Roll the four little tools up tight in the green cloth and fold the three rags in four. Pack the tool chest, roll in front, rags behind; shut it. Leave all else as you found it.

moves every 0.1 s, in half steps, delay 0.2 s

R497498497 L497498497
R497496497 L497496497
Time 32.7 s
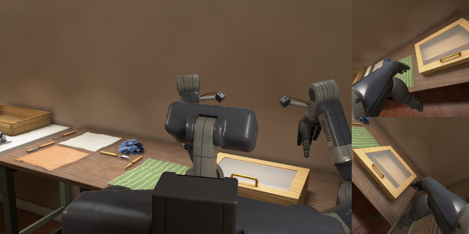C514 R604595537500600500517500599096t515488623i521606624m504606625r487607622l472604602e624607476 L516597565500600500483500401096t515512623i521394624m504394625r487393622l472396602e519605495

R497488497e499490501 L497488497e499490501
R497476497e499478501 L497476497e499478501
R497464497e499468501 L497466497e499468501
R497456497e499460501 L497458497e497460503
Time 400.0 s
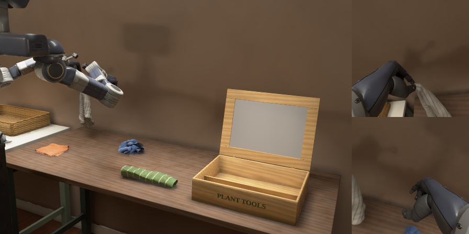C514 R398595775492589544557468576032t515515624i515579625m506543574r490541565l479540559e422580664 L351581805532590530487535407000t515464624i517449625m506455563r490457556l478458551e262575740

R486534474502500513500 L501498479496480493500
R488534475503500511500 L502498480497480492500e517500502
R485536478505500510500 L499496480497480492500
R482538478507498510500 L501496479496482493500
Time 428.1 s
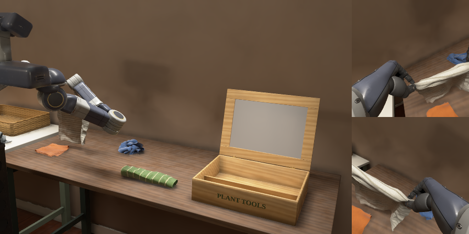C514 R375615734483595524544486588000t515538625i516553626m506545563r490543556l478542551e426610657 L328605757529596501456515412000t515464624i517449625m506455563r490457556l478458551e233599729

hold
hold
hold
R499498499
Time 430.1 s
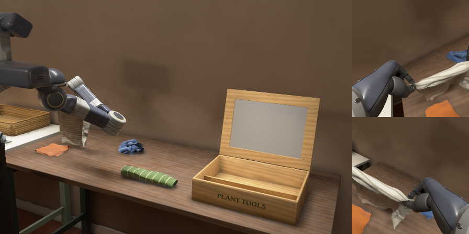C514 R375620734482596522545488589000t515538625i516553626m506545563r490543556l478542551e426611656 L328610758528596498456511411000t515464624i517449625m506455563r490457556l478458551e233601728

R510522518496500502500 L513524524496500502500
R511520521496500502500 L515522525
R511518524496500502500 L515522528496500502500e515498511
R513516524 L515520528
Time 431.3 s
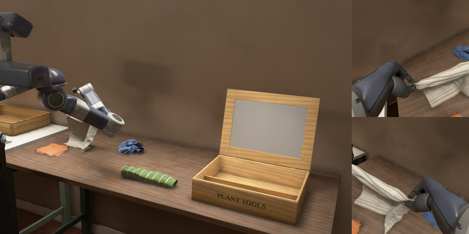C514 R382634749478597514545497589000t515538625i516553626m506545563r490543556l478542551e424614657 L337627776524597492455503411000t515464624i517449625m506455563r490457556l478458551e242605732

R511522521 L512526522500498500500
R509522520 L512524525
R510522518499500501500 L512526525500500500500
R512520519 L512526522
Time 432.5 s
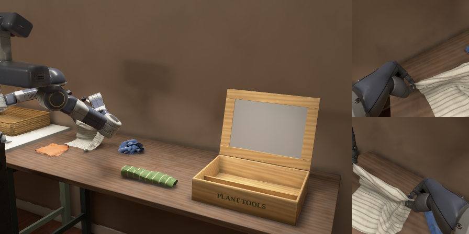C514 R389648763478597513545498589000t514538625i516553626m506545563r490543556l478542551e420615661 L345644792523597490455502411000t515464624i517449625m506455563r490457556l478458551e254609735

R510522518 L511526524
R512520519 L511526524500500500500
R511520521 L512524525
R511520521 L512524525
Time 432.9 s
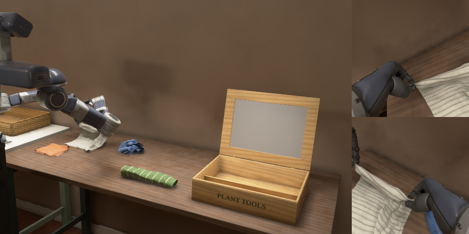C514 R392654768477597512545499589000t514538625i516553626m506545563r490543556l478542551e419615664 L348651798523597490455501411000t515464624i517449625m506455563r490457556l478458551e258609737

R509522520 L513526524500500500500
R510522518 L512526522
R510520518 L512524522
R512520519 L512524522500498500500
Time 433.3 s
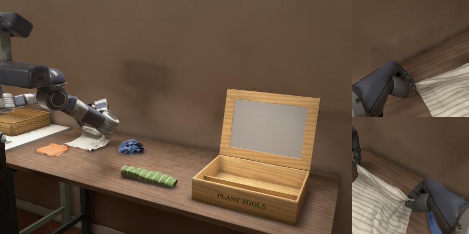C514 R394659773477597512545499589000t514538625i516553626m506545563r490543556l478542551e416615666 L351657804523597489455501411000t515464624i517449625m506455563r490457556l478458551e265609738

R511520521500500500500 L512524525
R511520521 L512524525500500500500
R510520518 L511526524
R509518517 L511522521
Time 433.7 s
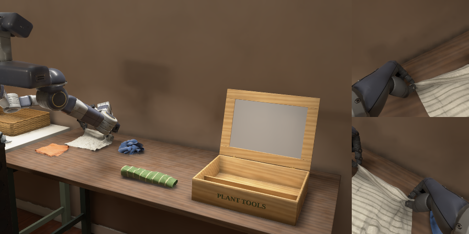C514 R397664778477596512545500589000t514538625i516553626m506545563r490543556l478542551e413614670 L354663810523597489455500411000t515464624i517449625m506455563r490457556l478458551e272609739

R509516514500502500500 L509518517
R506512508 L506514511
R503508506500500500500 L504508507
L501502501
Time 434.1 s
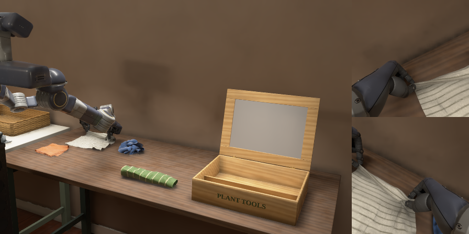C514 R399668782477597512545500589000t514538625i516553626m506545563r490543556l478542551e410613674 L357668815523597488455500411000t515464624i517449625m506455563r490457556l478458551e281608739

hold
hold
hold
hold
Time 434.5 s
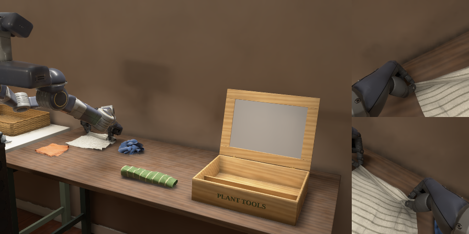C514 R399670783477597512545500589000t514538625i516553626m506545563r490543556l478542551e409613675 L357670816523597489455500411000t515464624i517449625m506455563r490457556l478458551e284608739

hold
R504498501t502519493i503483493m500500501r500500501 L500498500t501485495i503516494m500500501l500500501
R506498505t501505497i501497498m500499505r500499504l501498503 L500498503t500496498i500502498m500501505r500502504
R507496507t501490499i499514501m500499509r500498508l501498506 L502496504t500509500i499486500m500502508r500503508l501502504
R506496505t500484499i498518499m500501508r500499506l501498507 L500496503t500513500i498479501m500500506r500502505l501503507
R506496505t500483500i498519500m500500503 L501498501t500515501i499480500m500500503r500500503
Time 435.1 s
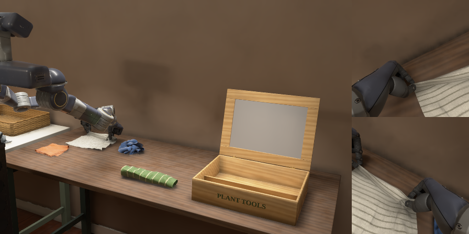C514 R400670784477597512545500589000t515538625i517553626m506545563r490543556l478542551e408612676 L358670817523597489455500411000t515464624i517449625m506455563r490457556l478458551e285607739

R506496505t500491500i499509499m500500502r500500502l500499503 L501498501t499508500i499490500m500500502r500500502
R509498505i499502500r500500502 L500496503t500502500m500500502l500500502
R506498505m500500502 L500496503m500500502r500500502
R503496503i500499500m500500502r500500501 Li500501500m500500502r500500502
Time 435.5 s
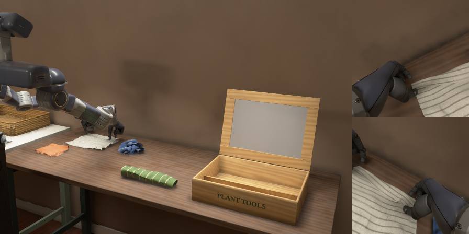C514 R402669786477597512545500589021t515523624i515572625m506544571r490541564l479539558e407611678 L358670819523597489455500411020t515478624i515429625m506456571r490459563l479461558e288606739

Rr500499501 Lm500500502
hold
hold
hold
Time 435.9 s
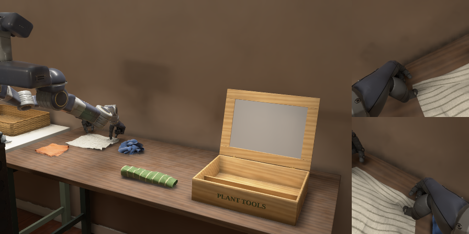C514 R403669788477597512545500589021t515522624i515571625m506544574r490540566l479539559e406610679 L358670820523597489455500411020t515477624i515429626m506456574r490460566l479461559e290605739

hold
R500498494 L498496493
hold
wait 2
R503490497 L496488496
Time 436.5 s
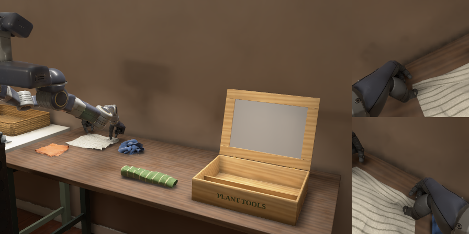C514 R403669787477597512545500589021t515522624i515571625m506544574r490540566l479539559e406610679 L358670819523597489455500411020t515477624i515429626m506456574r490460566l479461559e289606739

R506482497 L496476496501500501500
R508472497503500500500e513486498 L493466496504500501500
R511466494504500498500 L491460492506500500500
R510464490 L488464481504500501500e458494507
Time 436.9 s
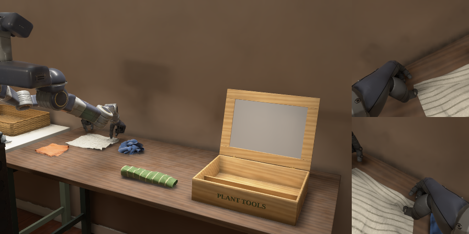C514 R404667787477597512545500589021t515522624i515571625m506544574r490540566l479539559e407610678 L358667819522597489455501411020t515477624i515429626m506456574r490460566l479461559e287605740

R505468483503500497500 L488470472503500503500
R501476476501500496500 L486480462502500504500
R493484469497500497500 L486490451
R489490462496500496500 L486494448502500504500
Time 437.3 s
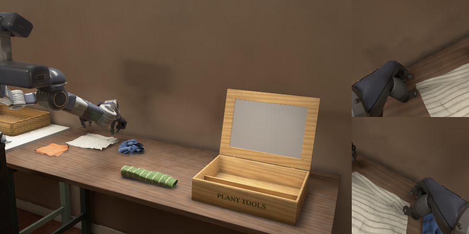C514 R406660785479597514545497589021t515522624i515571625m506544574r490540566l479539559e412608676 L355660816521597493455503411020t515477624i515429626m506456574r490460566l479461559e277605741

R486494457496500496500 L486494448500500506500
R484496455496500496500 L486494448500500506500
R486496457494500495500 L487494449500500506500e471504492
R486498457494500495500 L487496449500500506500e473502494
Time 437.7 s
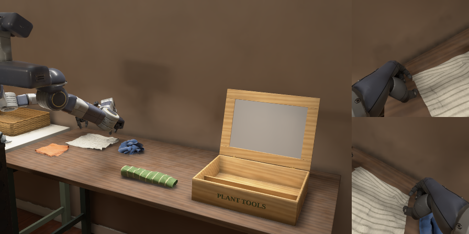C514 R404658778481598512545498589021t515522624i515571625m506544574r490540566l479539559e416611670 L352659806518598493455502411020t515477624i515429626m506456574r490460566l479461559e267608739

R486496457496500496500 L487494449499500504500
R487496461496500496500 L487496452499502504500
R488496466e509500487 L489496459500502506500
R491498475497498497500 L492498471
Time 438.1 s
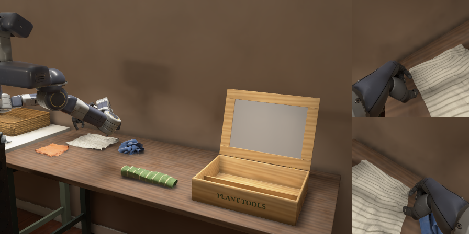C514 R401658769485599509545499589021t515522624i515571625m506544574r490540566l479539559e419613665 L349658796515599494456501410020t515477624i515429626m506456574r490460566l479461559e260609737

R495498482 L495498479
R497500489499500499500 L497498489
hold
hold
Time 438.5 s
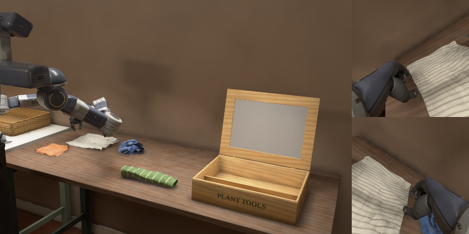C514 R399657763487599507545500589021t515522624i515571625m506544574r490540566l479539559e421614662 L347657789512599494455500411020t515477624i515429626m506456574r490460566l479461559e257611735

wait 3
R500498500 L501498499
hold
hold
L500500500
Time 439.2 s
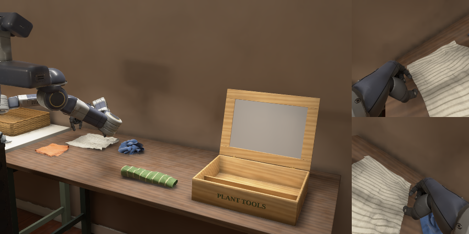C514 R399658763487599506545500589021t515522624i515571625m506544574r490540566l479539559e421614662 L347657789512599494455500411020t515477624i515429626m506456574r490460566l479461559e257611735

hold
hold
R500502500 L501502499
R503508503501498501500 L503508500499500499500
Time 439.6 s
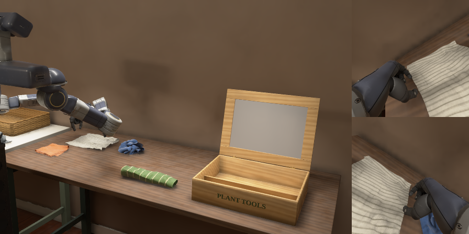C514 R399658763487599506545500589021t515522624i515571625m506544574r490540566l479539559e421614662 L347658789512599494455500411020t515477624i515429626m506456574r490460566l479461559e257611735

R504516507502498504500 L506516503498502496500
R506520508503498506500 L509520503500502494500
R505522510504498504500 L510522504500502494500
R506522511504498504500 L510522504500502494500
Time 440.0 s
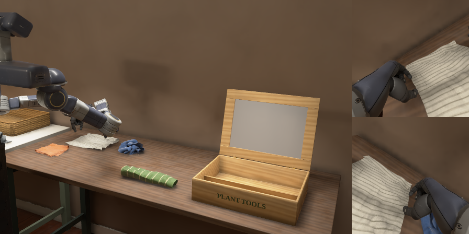C514 R399660765486599507544500590021t515522624i515571625m506544574r490540566l479539559e420614662 L348660790514599493454500411020t515477624i515429626m506456574r490460566l479461559e258611735

R506522511503498506500 L511522505500502494500
R507524510503498506500 L511524502497502494500
R506526508504498504500 L509526503498502496500e510504501
R503526506 L506526503500502497500
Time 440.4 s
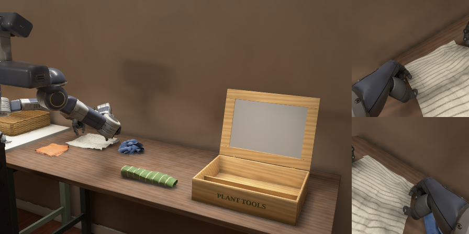C514 R401665768482598509543500590021t515522624i515571625m506544574r490540566l479539559e419616662 L351665791518598492453501412020t515477624i515429626m506456574r490460566l479461559e259614734

R500522503 L503522500
R500518500 L500520497
R500516497 L500514497
R500512497 L500510497
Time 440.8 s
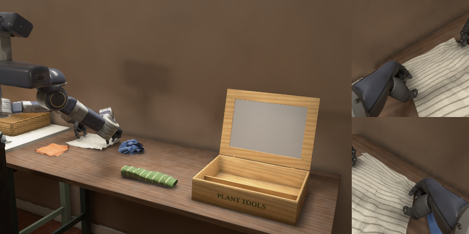C514 R401670769480597510542499591021t515522624i515571625m506544574r490540566l479539559e417618662 L352670792520598490452501412020t515477624i515429626m506456574r490460566l479461559e261616734

hold
L499504499
hold
hold
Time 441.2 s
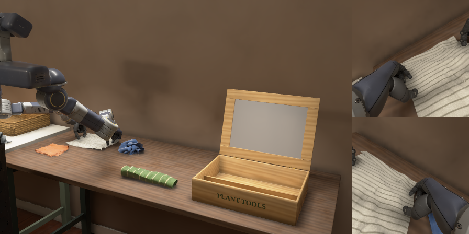C514 R401672769480597511542499591020t515523624i515571625m506544574r490540566l479539559e416619662 L352672792520598491452501412019t515477624i515429626m506456574r490460566l479461559e262616733

Rt500504500i500496500 Lt500497500i500505500
Ri500495500 Lt500496500
Rt500505500 Li500506500
Rt500505500i500495500 Lt499496500i500506500
Rt500505500i500495500 Lt499496500i500506500
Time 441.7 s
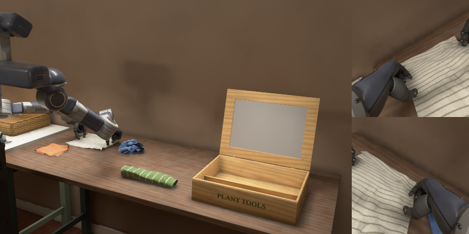C514 R401672769480597510542499591019t515523624i515568625m506544574r490540566l479539559e416619662 L352672792520598491452501412017t516476624i515432626m507456574r490460566l479461559e262616733

Rt500506500i500495500 Lt499496500i500506500
Rt500506500i501495500 Lt500495500i501506500
Rt500507500i501495500 Li501506500
Rt499507499i500495500 Lt499495500i501506500
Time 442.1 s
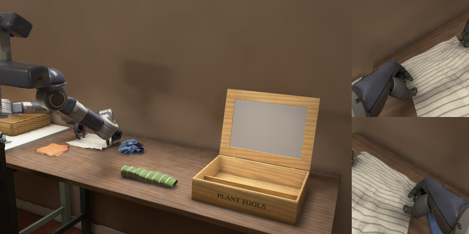C514 R401672769480597510542499591013t515526625i515563626m506544574r490540566l479539559e416619662 L352672792520598491452501412010t516473624i515439626m506456574r490460566l479461559e262616733

Rt499508499i500495500 Lt499495500i501506500
Rt499508499i500495500 Lt499495500i501506499
Ri501494500 Lt499494500i501507499
Rt500506499i501494499 Lt499494500
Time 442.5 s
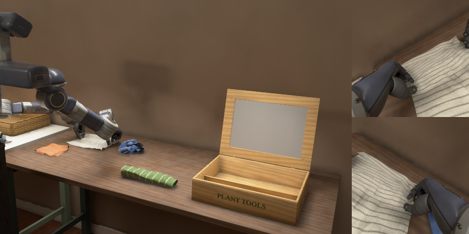C514 R401672769480597510542499591005t515531625i516557626m506544574r490540566l479539559e416619662 L352672792520598491452501412002t516468625i516446626m506456574r490460566l479461559e262616733

Rt500506500i501493499 Lt499494500i500504499
Ri501494498 Lt499492499
Rt500506500 Lt499491499
Rt500505499i500498500 Lt499491499
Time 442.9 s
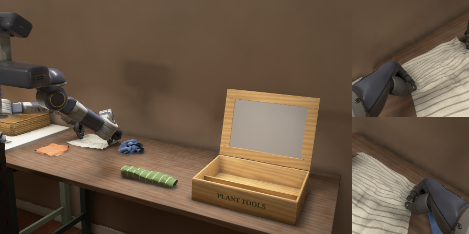C514 R401672769480597511542499591000t515535625i517553626m506544574r490540566l479539559e416619662 L352672792520598491452501412000t516464625i517452625m506456574r490460566l479461559e262616733

Rt501513496i502490496m500500499r500500499l500500499
Rt501520493i503483493m500500497r500500497l501500497 L499506499t500493497
Rt502523492i504479491 Lt501486495i502511496m500500498r500500498l500500498
Rm500500497r500500497l501501497 Lt501481492i503517493m500500497r500500497l501500497
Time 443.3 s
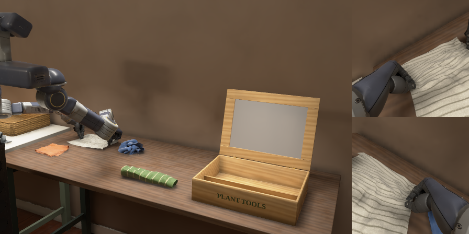C514 R401672769480597511542499591000t515537625i517552626m506544574r490540566l479539559e416619662 L352672792520598491452501412000t516460626i517449625m506456574r490460566l479461559e262616733

Rm500500497r500500497l501501497 Lt501480492i503519492m500500497
Ri504479491m500500497 Li503518492m500500497r500500497l501499497
Rm500500497r500500497l500500498 Lm500500497r500500497
Rm500500497l500500498 Lm500500497l500500498
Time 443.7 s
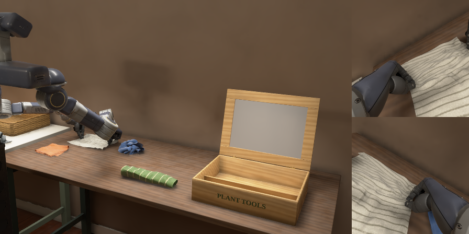C514 R401672769480597511542499591000t515537625i517551626m506544571r490540562l479539556e416619662 L352672792520598491452501412000t516459625i517450625m506456572r490460564l479461557e262616733

Rm500500497r500501497l500500498 Lt502480492m500500497r500500497l500500498
Rm500500497l500501498 Lm500500497l500500498
Rm500500497 Lm500500497r500499497l500499498
Rm500501498r500501499 Lm500500497l500499498
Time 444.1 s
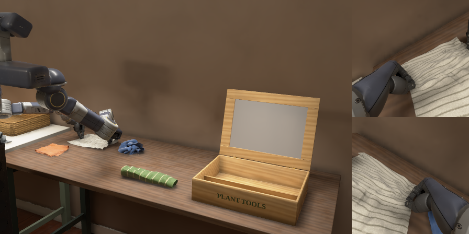C514 R401672769480597511542499591000t515537626i517551625m506544566r490540559l479540553e416619662 L352672792520598491452502412000t515459625i517450625m507456568r490460560l479461554e262616733

Rm500501498l500501499
Rr499501499 Lm500499498r499499499l500499499
Rr499501499
hold
Rr500501499 Lr500499499
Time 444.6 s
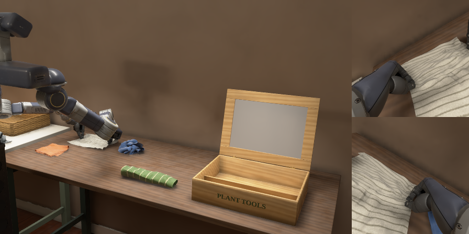C514 R401672769480597511542499591000t515537626i517551625m506545562r490542557l478541551e416619662 L352672792520598491452502412000t515458625i517450625m507456563r490459557l478459551e262616733

hold
Lr500499499
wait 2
R500502497 L499500499
R500496497 L499494499
R501486499e507490501 L499486499
R500478497t502520493i504482492e509486503 L499476499
R498472496t501515495i502487495r500501500 L499472499
